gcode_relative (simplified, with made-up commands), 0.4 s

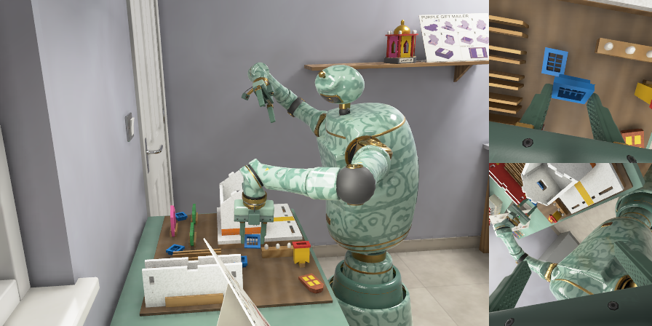R 344 -251 1189, -8 74 -66, -42 -63 -65, 110. L 458 291 909, 5 -18 -98, -100 6 -6, 46. Base. Camera 549 1469 1479, -6 -96 -28, -100 7 -3

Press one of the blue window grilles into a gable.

T2 G91 G1 X4.1 Y-38.9 Z-3.5 A-17.4 B1.6 C0.5 S41.3
